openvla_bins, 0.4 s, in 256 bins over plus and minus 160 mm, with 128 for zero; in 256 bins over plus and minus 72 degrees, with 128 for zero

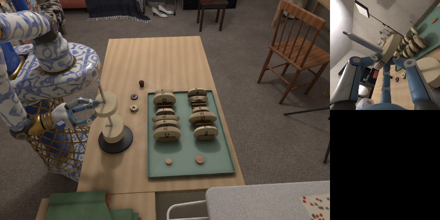R -246 -13 787, 93 -31 20, 5 64 77, 8, tips 0 -17 145, 5 8 142, -6 8 142. Base. Camera 803, 0 -66 -75

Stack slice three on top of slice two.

128 167 173 128 128 128 9 128 128 128 128 128 128 128 128 128 128 128 128
